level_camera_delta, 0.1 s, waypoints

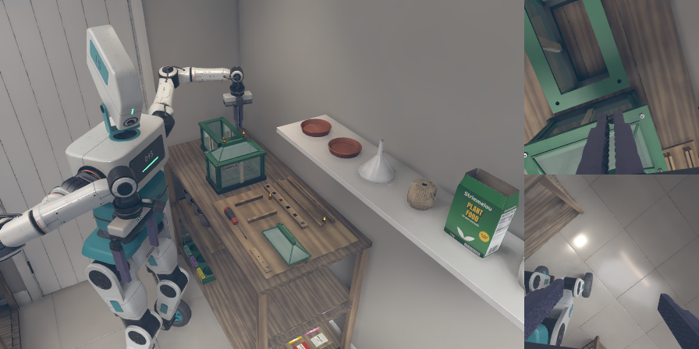R -332 817 797, 0 100 0, -32 0 -95, 128. L -115 920 1785, 0 100 0, 95 0 31, 8. Base. Camera 1159, 0 56 83, 100 0 0

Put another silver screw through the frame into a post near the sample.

R499500500500500500500 L505544541501480500493 B500500500
